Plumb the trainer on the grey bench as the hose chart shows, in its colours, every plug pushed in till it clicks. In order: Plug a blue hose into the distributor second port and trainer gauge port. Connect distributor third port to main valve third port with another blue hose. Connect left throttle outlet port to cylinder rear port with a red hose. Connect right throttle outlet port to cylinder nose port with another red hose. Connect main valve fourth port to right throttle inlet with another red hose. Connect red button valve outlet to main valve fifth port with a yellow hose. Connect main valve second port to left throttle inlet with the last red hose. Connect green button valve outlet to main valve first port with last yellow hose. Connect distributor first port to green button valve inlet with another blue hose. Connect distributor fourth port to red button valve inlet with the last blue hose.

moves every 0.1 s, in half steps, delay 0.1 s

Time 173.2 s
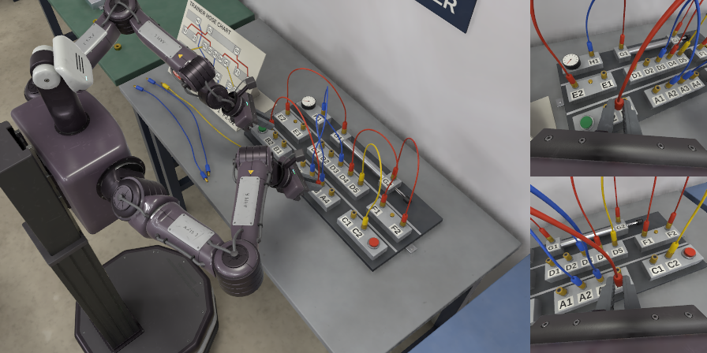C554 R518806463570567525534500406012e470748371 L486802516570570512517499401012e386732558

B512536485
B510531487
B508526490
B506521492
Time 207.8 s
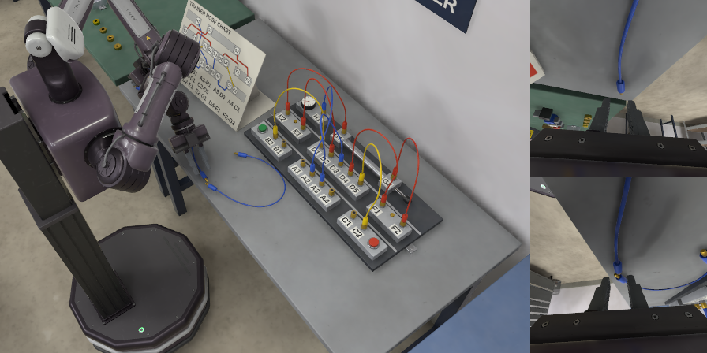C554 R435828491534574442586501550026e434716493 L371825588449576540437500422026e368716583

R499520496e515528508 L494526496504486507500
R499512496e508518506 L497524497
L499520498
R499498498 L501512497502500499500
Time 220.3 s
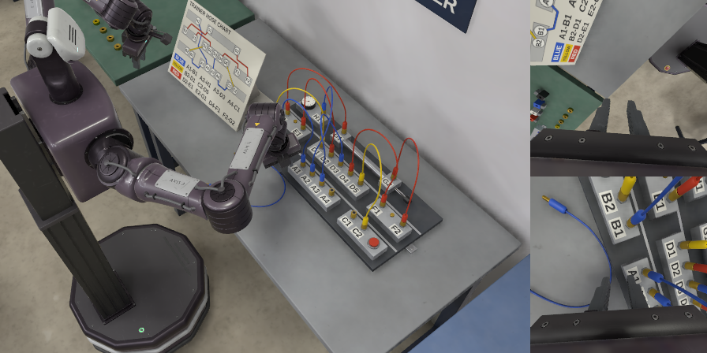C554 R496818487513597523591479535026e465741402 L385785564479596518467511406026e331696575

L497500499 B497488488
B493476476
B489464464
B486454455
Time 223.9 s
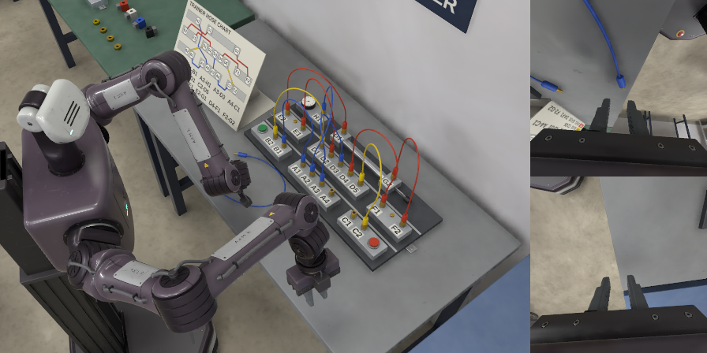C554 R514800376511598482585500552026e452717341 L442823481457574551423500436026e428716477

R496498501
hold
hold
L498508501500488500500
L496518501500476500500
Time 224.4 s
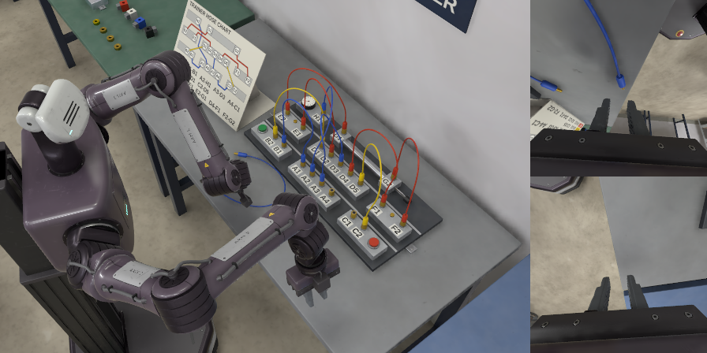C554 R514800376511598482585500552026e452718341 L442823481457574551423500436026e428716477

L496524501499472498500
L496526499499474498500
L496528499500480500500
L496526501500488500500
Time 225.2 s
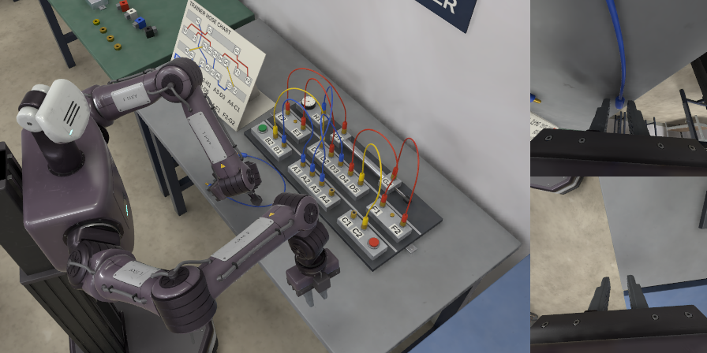C554 R514800376511598482585500552026e451718341 L441833481446574539441500419026e433726483

hold
L496500501500500500474
hold
hold
hold
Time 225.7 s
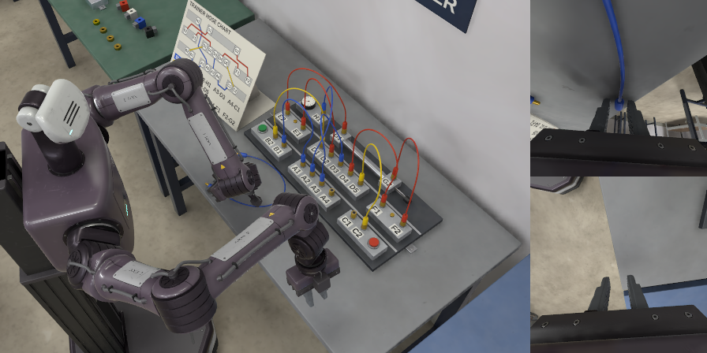C554 R514800376511598482585500552026e452718341 L441834481446574540441500419026e433726483

hold
hold
hold
L499500503
hold
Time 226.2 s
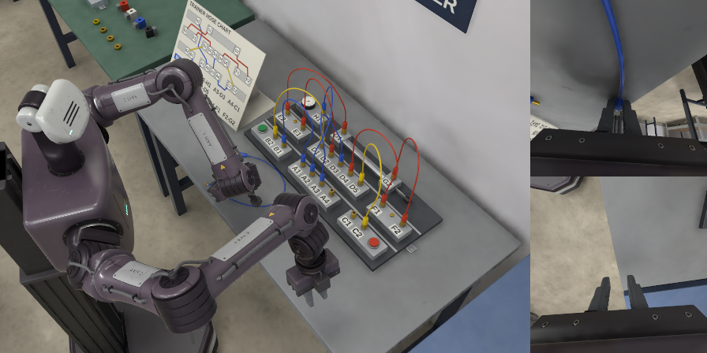C554 R514800376511598482585500552026e452718341 L441834481446574540441500419012e433726483

hold
L501474497494502494500
L507448489489504487500
L510430484484504484500e464434531
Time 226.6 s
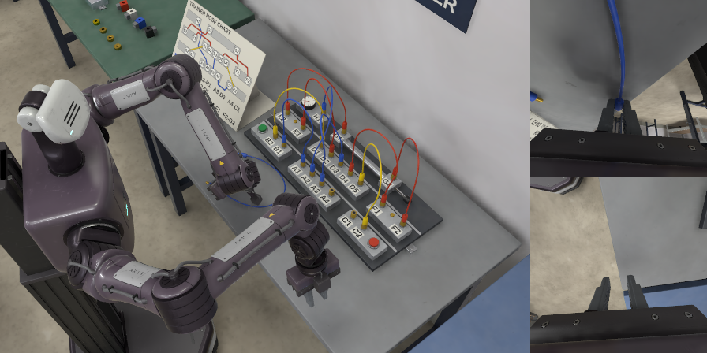C554 R514800376511598482585500552026e452718341 L442830480449577538440500420012e432724484

L511420482482506485500
L512412479481508481500
L514410479481508479500
L516408478481506479500
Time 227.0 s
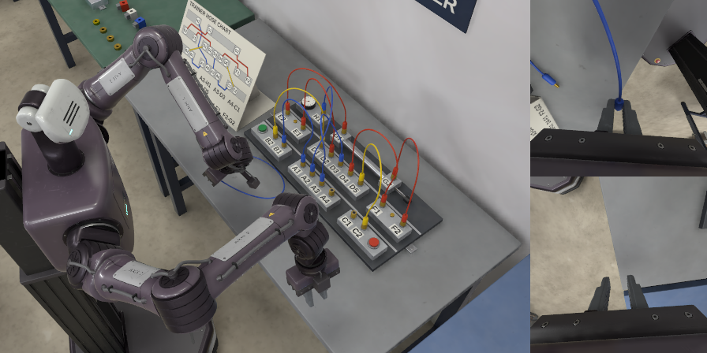C554 R514800376511598482585500552026e452718341 L445812476462588529436498423012e422709493

L516408478481506481500e439452532
L516408478479508480500e438456531
L518406477479508480500
L518406477479508480500
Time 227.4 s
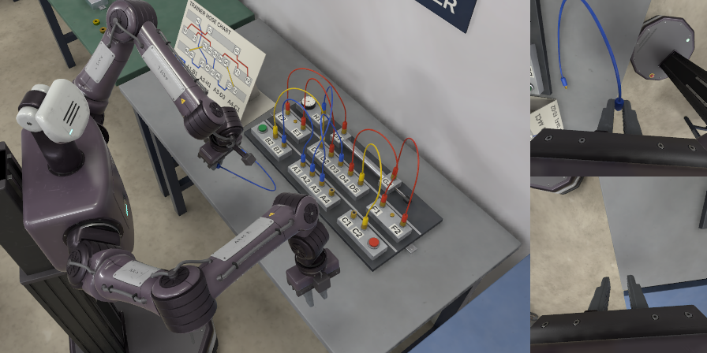C554 R514800376511598482585500552026e452718341 L450792471478596516431497427012e408698502

L518406477478508478500
L518406477478508478500e447482526
L516406478481508479500e451484518
L516404478481506479500e457488518
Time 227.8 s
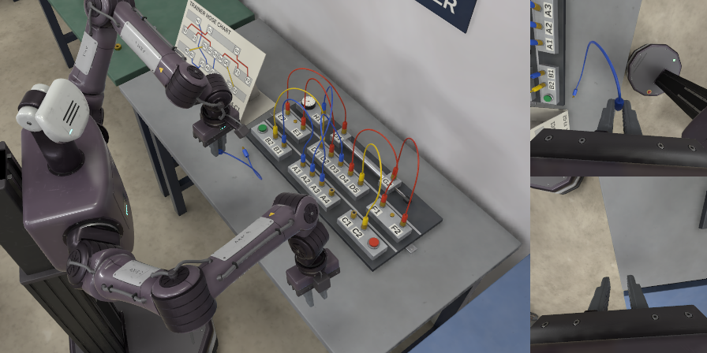C554 R514800376511598482585500552026e452718341 L454771465495600501426497432012e395693510

L516406478479506480500e462494519
L515412481481508481500
L513420483484506482500
L510432484487504487500
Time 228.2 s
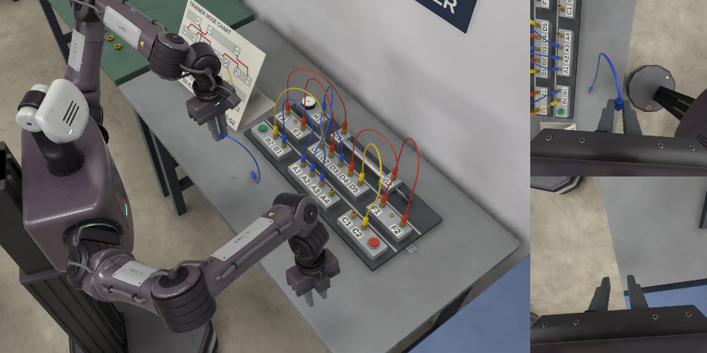C554 R514800376511598482585500552026e452718341 L458751461510599487423499437012e386691513

L506448487493502492500
L504470492
hold
hold
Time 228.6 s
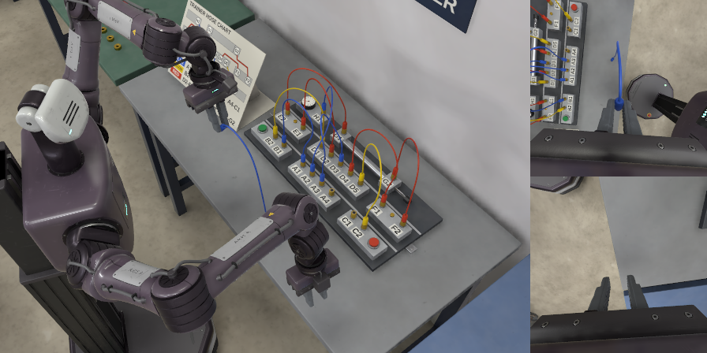C554 R514800376511598482585500552026e452718341 L460742458514597482422500438012e384689512

hold
hold
hold
L496500501
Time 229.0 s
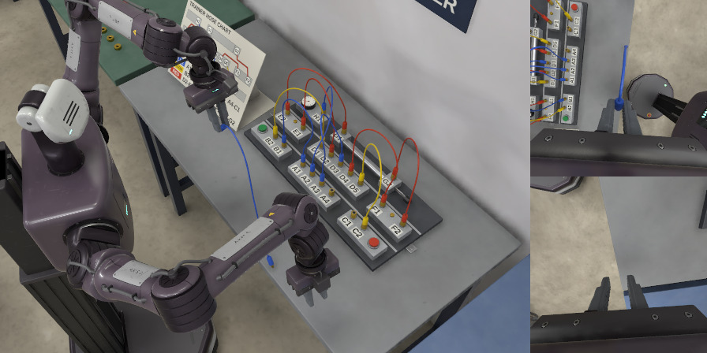C554 R514800376511598482585500552026e452718341 L460742458514597482422500438012e384689512

R496498499
hold
hold
hold
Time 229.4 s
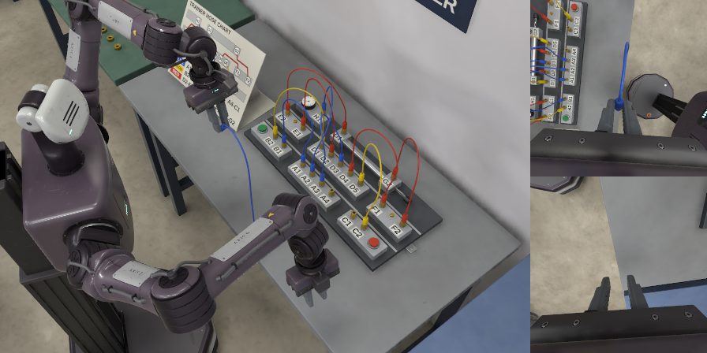C554 R514800375511598482585500552026e451718340 L460742458514597482422500438012e384689512

hold
hold
hold
hold
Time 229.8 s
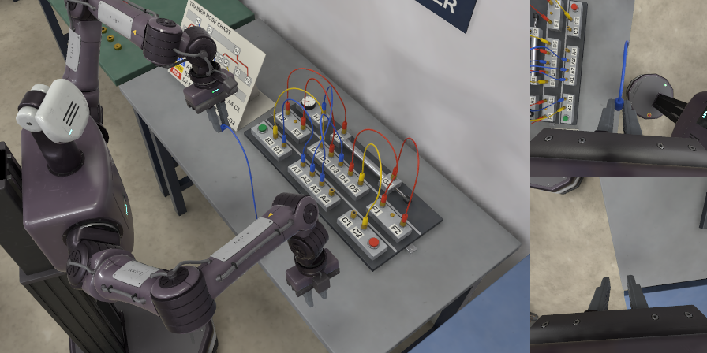C554 R514800375511598482585500552026e451718340 L460742458514597482422500438012e384689512

hold
hold
hold
hold
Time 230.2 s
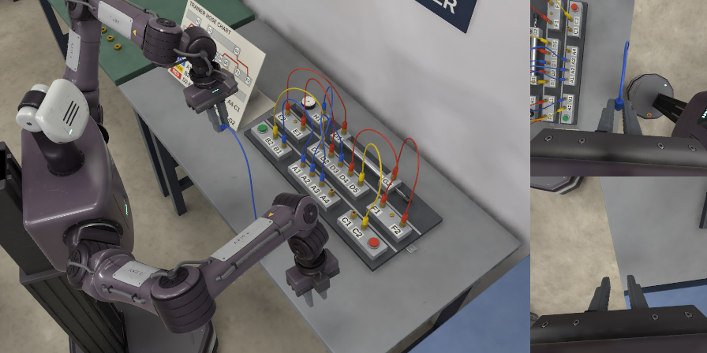C554 R514800375511598482585500552026e451718340 L460742458514597482422500438012e384689512

hold
L518498515
L539498529
L547510541
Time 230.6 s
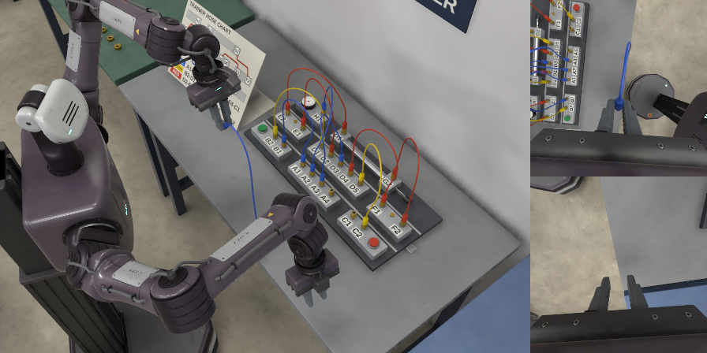C554 R513800375511598482585500552026e451718340 L463742460514597482422500438012e384689512

L544526551503500501500e522502491
L519546557511502509500
L489562558519502515500
L471570554521502514500
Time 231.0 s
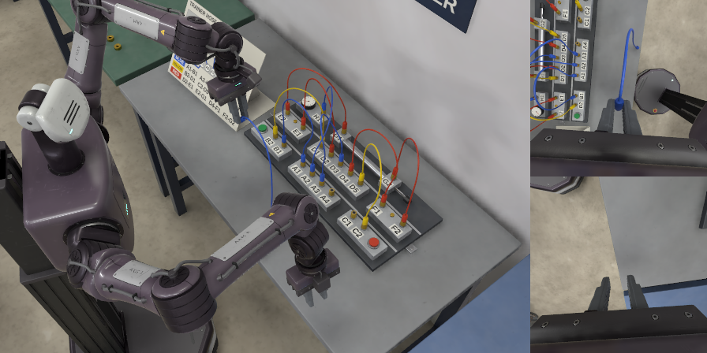C554 R514800376511598482585500552026e451718340 L470750471509599488421500438012e389689509

L464572552519502513500
R497498503 L462572550517502513500
R496498508 L460572551516502512500e505506509
R495500512497500499500 L459570547514502510500e503508516
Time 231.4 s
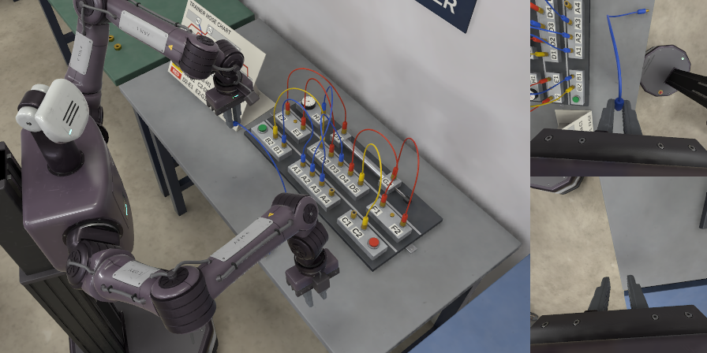C554 R514800376511598482585500552026e451718340 L463766482499600502420500440012e390690510

R492500520495498497500 L458568545511502509500e515520533
R489500531494498494500 L457570548511502509500e518526536
R490502539492498494500e510486537 L458570552513502508500
R487502544490498495500e508476552 L457568550513500508500
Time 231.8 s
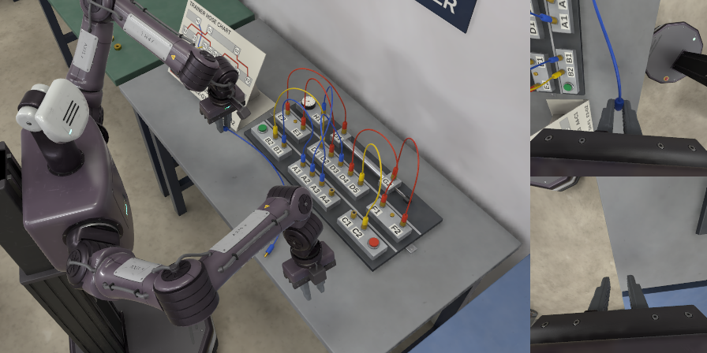C554 R513800380513597480585500553026e453717343 L455780491493599510419500441012e391694516

R486502547489498493500e510478556 L459566547511500509500
R485502551489496491500 L457566548511502509500
R484502556489496491500e511484566 L457566548511502507500
R483502558489498491500e504478578 L457566548511500507500
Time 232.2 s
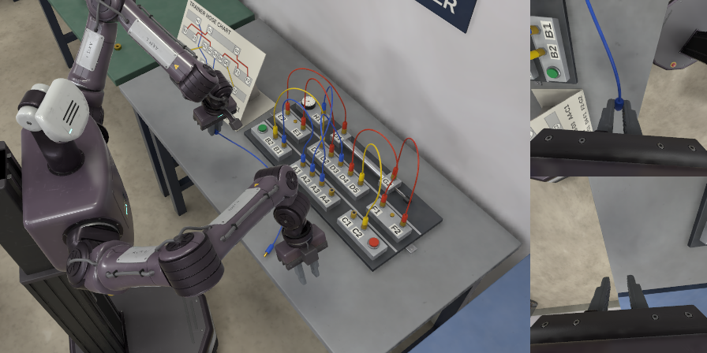C554 R510801391519594471584500555026e454712354 L445797503486597520419500442012e393697521

R482504561487498492500e506486582 L457566550511500509500
R482504561487496492500e504492585 L459566549511502509500
R484504562486496490500e496488592 L459566549513502508500e530534520
R484504560486496490500e490490598 L459564549513502508500e534544527
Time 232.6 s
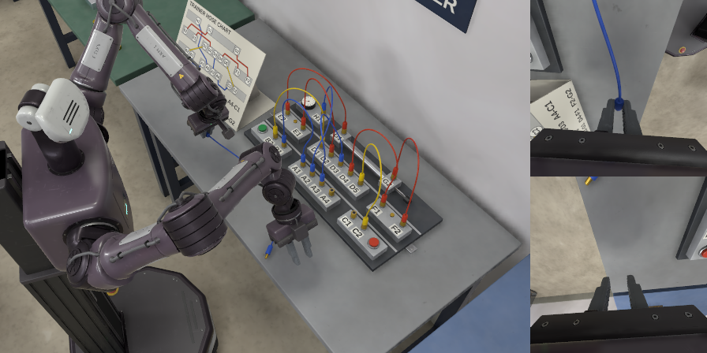C554 R507802405526589462582500557026e455708371 L437812514479594528418500442012e396702525

R482504561487496492500e482494599 L457562548514502510500e535544522
R484502554489498493500e484502585 L462558544514502510500e537546515
R487500544491498492500e488510567 L468552538514502510500e535552516
R491502530494498496500e491508549 L475542527511502507500e527548519
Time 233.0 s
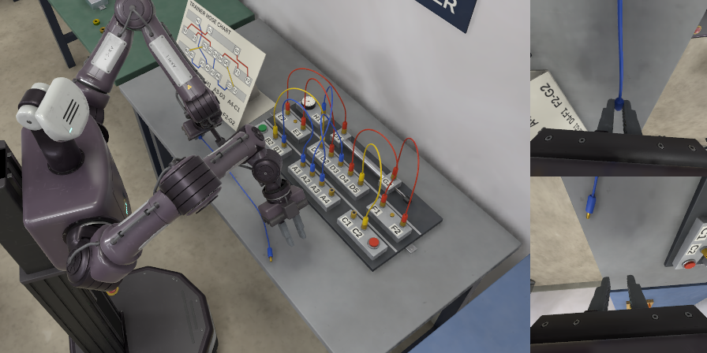C554 R504803416532583455581500558026e452707391 L429824524474589537418499443012e403711530

R493502517495498497500e489504537 L481534519508500504500e516540518
R496498506 L490518509
L496504501
R499498496
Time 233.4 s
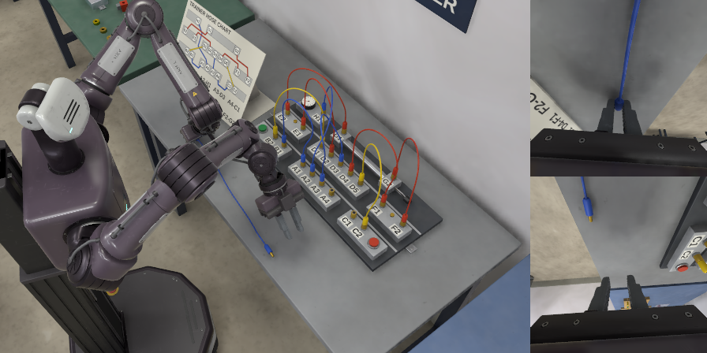C554 R502804422535581452580500559026e449707399 L425832529470586542418499443012e407720533

hold
hold
hold
R499500496 L499498496
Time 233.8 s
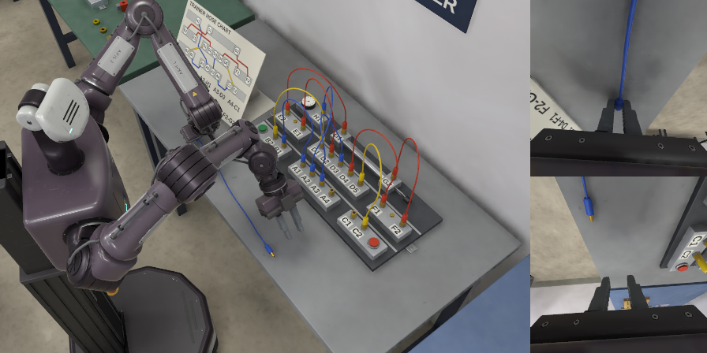C554 R502804422535581453580500559026e449707399 L425832529470586542418499443012e407720533

R500500494 L500496494
hold
hold
R499498498
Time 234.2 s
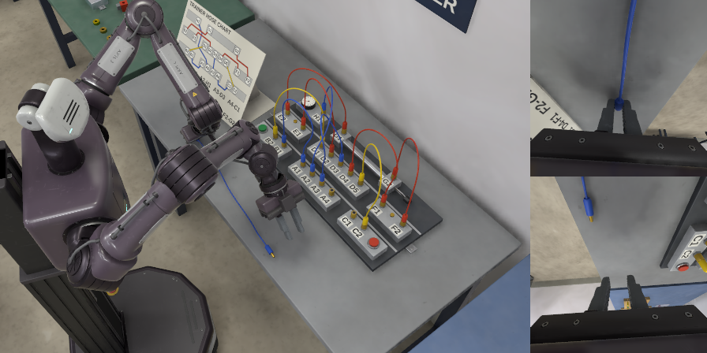C554 R503804421535581453580500559026e449707398 L425831528470586542418499443012e407719533

hold
hold
hold
R482516502499500498500
R465532507497500497500
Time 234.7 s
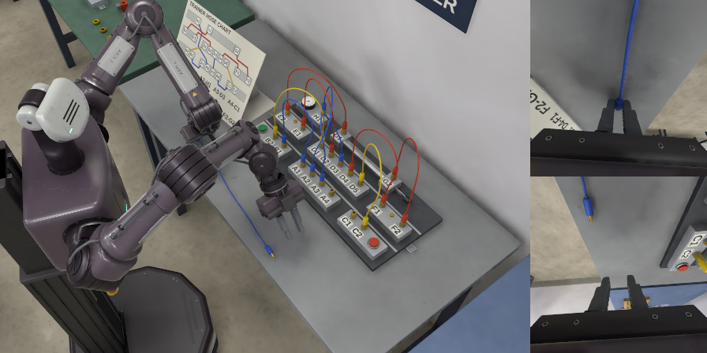C554 R503804421535581453580500559026e449707398 L425831528470586542418499443012e407719533

R453542511494500496500
R447546513494500494500
R447548513494498494500
R451546512494498496500
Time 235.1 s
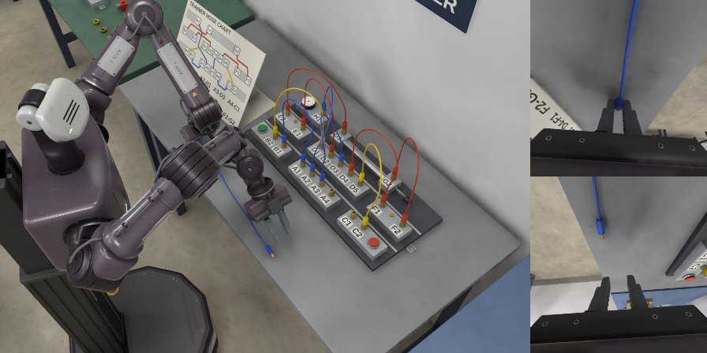C554 R494812424538578450580500559026e450711404 L425831528470586542418499443012e407719533

R465542507495500497500
R477538506497500497500e498528534
R488524502
hold
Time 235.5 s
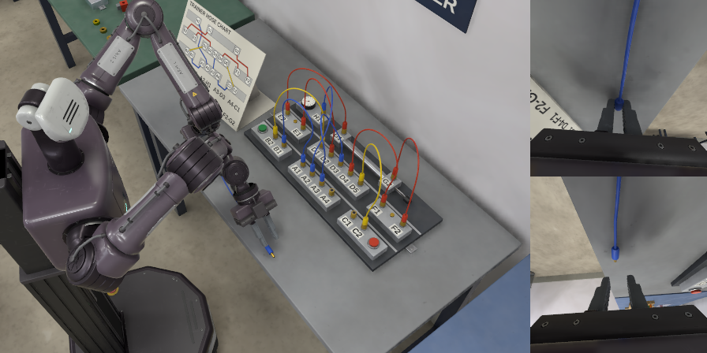C554 R486822426540575447580499560026e450717412 L425831528470586542418499443012e407719533

hold
hold
hold
R499516498498498501500
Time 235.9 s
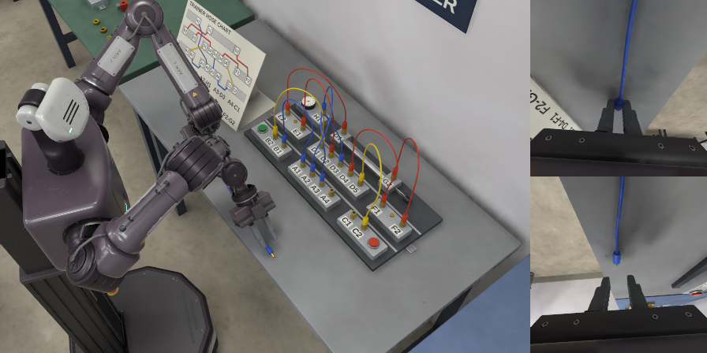C554 R486823426541574447580499560026e450718412 L425831528470586542418499443012e407719533

R499532498498496501500
R499536498
R499532498500498500500
R499528496
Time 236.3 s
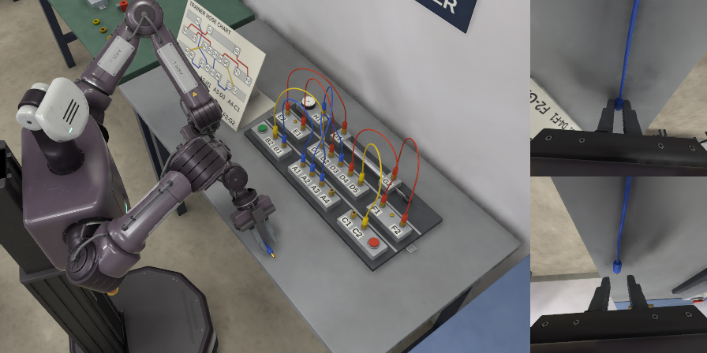C554 R486828426541574447579500561026e451722415 L425832528470586542418499443012e407719533

R497522497
R497512499
hold
hold
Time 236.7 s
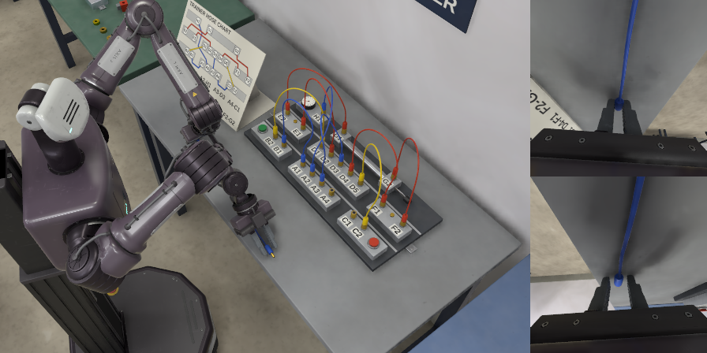C554 R486833426541574447578501562026e452725416 L425831528470586542418499443012e407719533

R499498496500500500474
hold
hold
hold
hold
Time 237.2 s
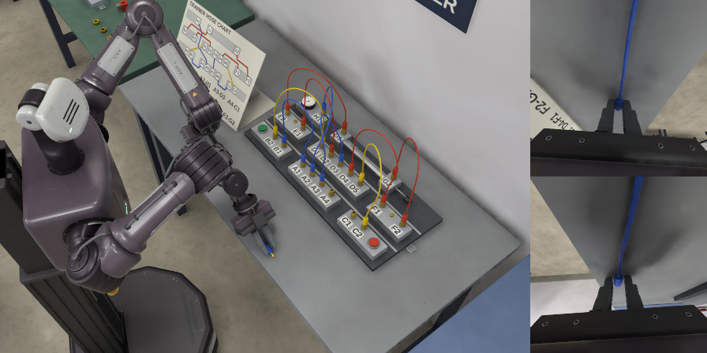C554 R486833426541574447578501562013e452725416 L425831528470586542418499443012e407719533

hold
hold
hold
R505480496507504502500 L506480492499498496500
R515462493513506502500 L512462484497494490500
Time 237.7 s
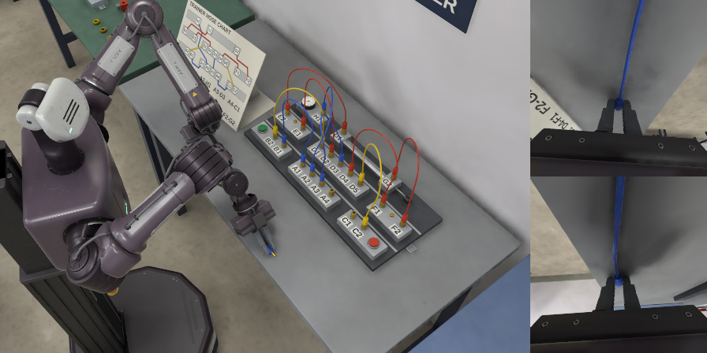C554 R486833426541574447579501562012e452725416 L425831528471586542418499443012e407719533

R523458488521510501500 L518454477494488483500
R529462486528514503500e514460428 L523456474493482477500
R536464486531516505500 L530458469491480473500
R539466485533518504500 L535460465491478471500
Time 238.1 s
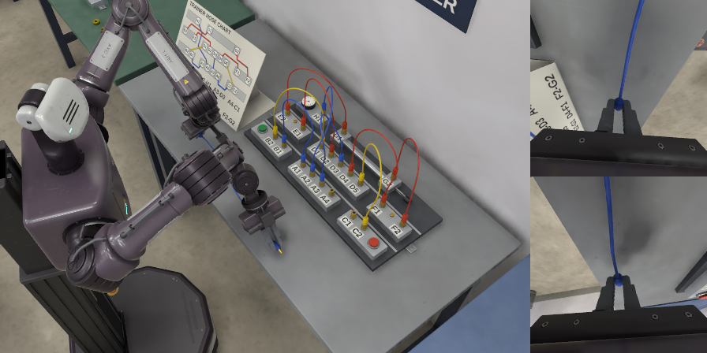C554 R492824424535583458584492554012e455717403 L430822524479591535425508435012e399715536

R542470486533518504500 L538460460489478472500
R542472486533516504500e524506404 L542460455489480474500
R544472488533516504500e520514405 L545460452491480473500
R544474488533518504500e516522413 L548458449491478471500
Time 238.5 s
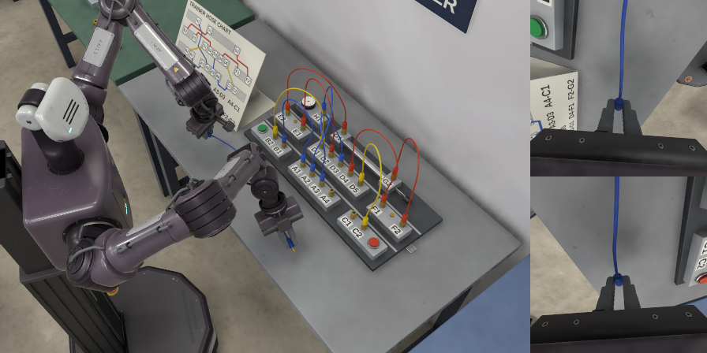C554 R501818422528593476590483539012e458713383 L439813515494597525439517423012e392713538

R544474492533518504500e514528420 L551458443491478471500
R545478496533516504500e514536428 L554460438491480471500
R545482502533516504500e512540439 L556464433491480471500
R544482507533518504500e507534451 L557466429489480472500
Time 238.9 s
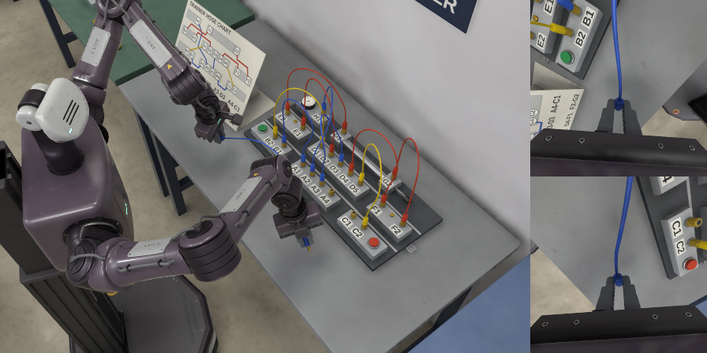C554 R510813421523597494595479524012e461719364 L449805504509598520454522414012e392711537

R542486514532518502500 L558472425489480472500
R540490521532516502500 L561478421491478471500e543486459
R536494528533516504500 L568486423491478471500e552490452
R535496531533516504500 L578494429491480471500e556500452
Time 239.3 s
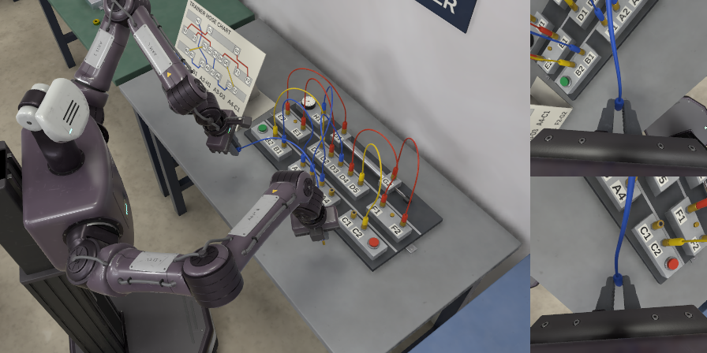C554 R521811424521596517598478504012e462725355 L465799486529594516476523406012e399708530

R534496533533518504500 L586504441489480472500e559510454
R531496536533518504500 L592508453489480472500e555518457
R529498537533516504500 L596510467490480470500e555526461
R529498537532516502500 L599510474490478470500e558546473
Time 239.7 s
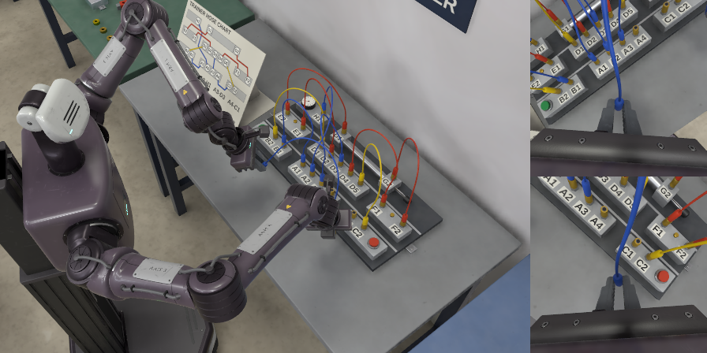C554 R529810432521590538598483486012e464732351 L484800473546588514496518402012e411709519

R528496535532518502500 L599512481491478471500e561564482
R528496535533518504500 L598516485491480471500e556566480
R528496535535516503500 L597516489491480471500e550566478
R528496533532516502500 L594516493493480471500e548580480
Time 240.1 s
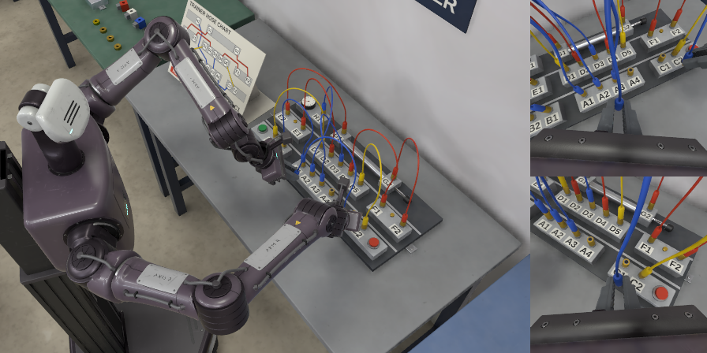C554 R536810439525579556595491470012e465739348 L507803468561578517515509402012e423720513

R525496532528514503500 L585518496494482475500e541584485
R522498529522512503500 L574520501493486479500e533578485
R516502524513506500500 L560522504496492487500e525566486
R513504519 L544524507e517552488
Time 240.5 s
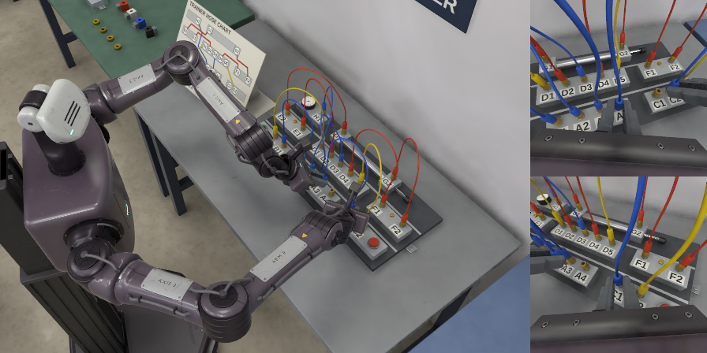C554 R542810446529568568592501460012e466747347 L525808466571568521528500404012e432736509

R504502511 L523514507502500499500e510530491
R499500504
L496498501
R496498499
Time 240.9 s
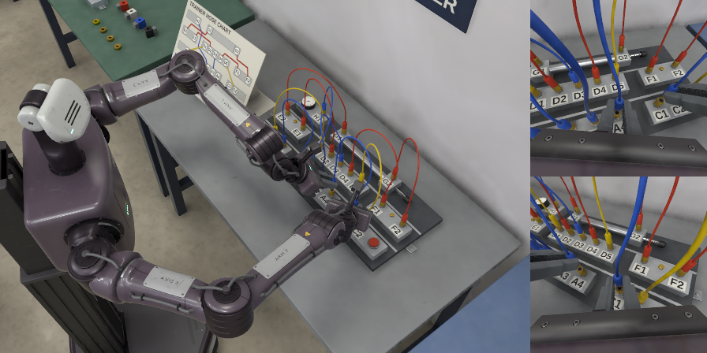C554 R544811448529567568592500460012e467748349 L530811467571567521528500404012e434743507

hold
hold
L497500505
R497498503 L496500506
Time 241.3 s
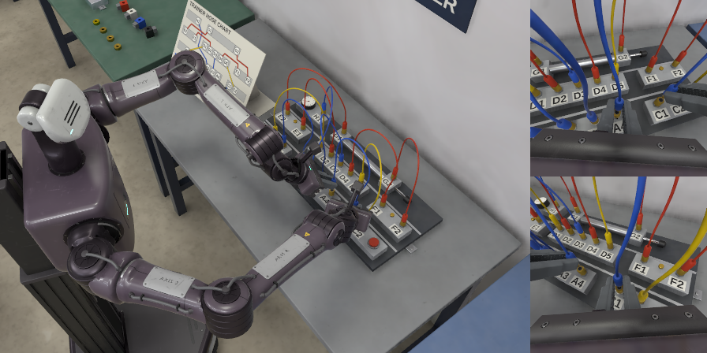C554 R544811448529567568592500460012e467748349 L530811466571567521528501404012e434743507

hold
hold
hold
R496504499 L496504499499500498500
R494512500500502500500 L495510497
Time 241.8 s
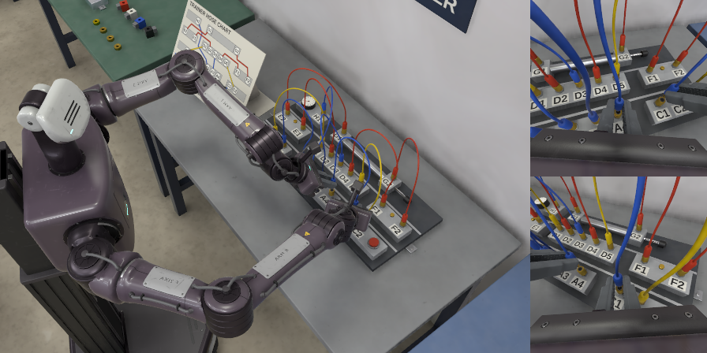C554 R543811448529567568592500460012e467748350 L530811467571567521528501404012e434743508

R496514499 L496512499
R496512501 L496512501
R496514501 L497514503
R496516501 L496518501
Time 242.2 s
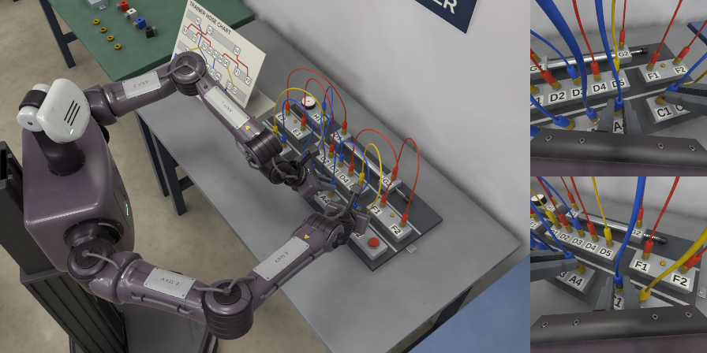C554 R543814448530567568591500459012e467750349 L529814466571567521528500404012e434744508

R496518501 L496524501
R496522501 L494532502499500504500
L494540500498502507500
L492544501497502509500
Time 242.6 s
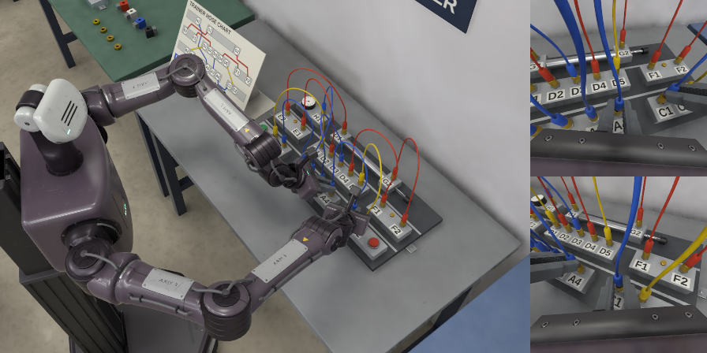C554 R543815448531566569591499459012e467751349 L529815466573565522529500404012e434746508

R496520501 L492552501
R496520501 L491558499498502513500
R496524501496498506500 L491556499499502515500
R494530502 L492550501
